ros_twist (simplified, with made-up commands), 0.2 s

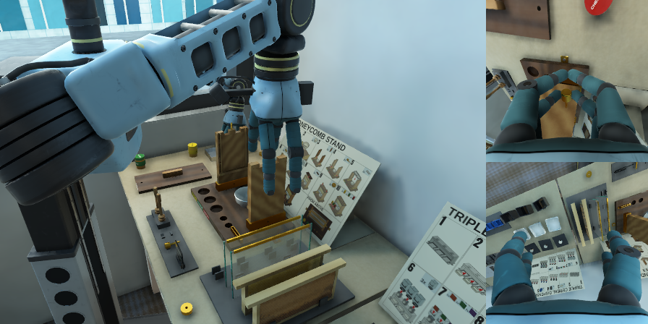R 375 -336 468, 0 0 -100, 0 100 0, 112, tips 19 -66 131, 19 66 131, -19 66 131, -19 -66 131. L 399 399 146, -16 -23 -96, 93 30 -23, 0, tips 19 8 129, 19 -6 129, -19 -16 130, -19 14 131. Base. Camera 261 -783 717, 13 87 -48, 99 -15 0

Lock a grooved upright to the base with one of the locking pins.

right_twist: {linear: {x: 0.000, y: 0.000, z: 0.000}, angular: {x: 0.00, y: 0.00, z: 0.00}}
right_gripper: {position: 0.112}
right_thumb: {thumb_x: 0.000, thumb_y: 0.000, thumb_z: 0.000}
right_index: {index_x: 0.000, index_y: 0.000, index_z: 0.000}
right_middle: {middle_x: 0.000, middle_y: 0.000, middle_z: 0.000}
right_ring: {ring_x: 0.000, ring_y: 0.000, ring_z: 0.000}
left_twist: {linear: {x: -0.053, y: -0.053, z: -0.240}, angular: {x: 0.00, y: 0.00, z: 0.00}}
left_gripper: {position: 0.000}
left_thumb: {thumb_x: 0.000, thumb_y: 0.000, thumb_z: 0.000}
left_index: {index_x: 0.000, index_y: 0.000, index_z: 0.000}
left_middle: {middle_x: 0.000, middle_y: 0.000, middle_z: 0.000}
left_ring: {ring_x: 0.000, ring_y: 0.000, ring_z: 0.000}
cmd_vel: {linear: {x: 0.000, y: 0.000}, angular: {z: 0.00}}
